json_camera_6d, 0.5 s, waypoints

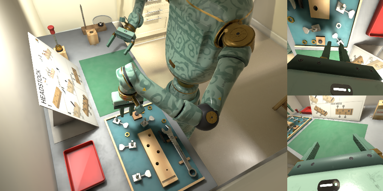R -151 -265 1034, -50 85 -17, -85 -44 29, 110. L -70 72 749, -12 64 76, -95 16 -28, 26. Base. Camera 751, 5 -61 -79
{"right": {"position": [-0.151, -0.265, 1.034], "rotation": [-0.172, -0.290, -0.941, -0.847, -0.444, 0.292], "gripper": 0.110}, "left": {"position": [-0.070, 0.072, 0.749], "rotation": [0.303, 0.755, -0.582, -0.946, 0.163, -0.281], "gripper": 0.026}, "base": [0.000, 0.000, 0.000]}

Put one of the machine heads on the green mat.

{"right": {"position": [-0.151, -0.265, 1.035], "rotation": [-0.172, -0.291, -0.941, -0.848, -0.444, 0.291], "gripper": 0.110}, "left": {"position": [-0.118, 0.072, 0.769], "rotation": [-0.344, 0.733, -0.587, -0.938, -0.299, 0.176], "gripper": 0.026}, "base": [0.000, 0.000, 0.000]}
